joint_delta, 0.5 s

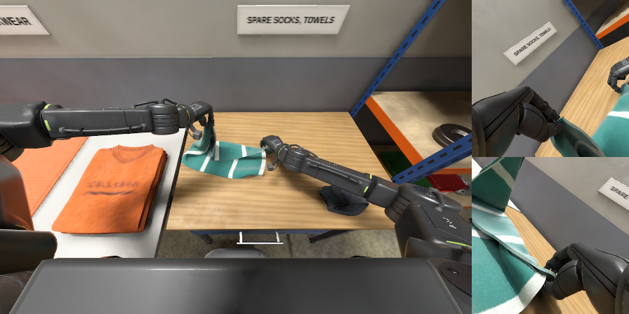R joints 42 47 -72 104 1 -35 66, 560 -128 849, 38 16 -91, 84 35 41, 13, tips 13 27 104, 20 52 105, 5 52 105, -8 34 55, -18 33 50. L joints 97 50 -110 118 28 -39 75, 552 91 1012, 33 -18 -93, -81 45 -37, 0, tips 16 -26 105, 20 -40 105, 5 -37 104, -9 -36 47, -19 -35 43. Torso joints 744. Base. Head 0 55. Camera 126 0 1403, 57 0 -82, 0 -100 0

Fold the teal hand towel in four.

R505508500498509508496500t500499500i500500500m500501500r500500499l500500500 L500500500500501500500500t499475490i496512494m498508495r500500500l500500500 B500500500 E499500
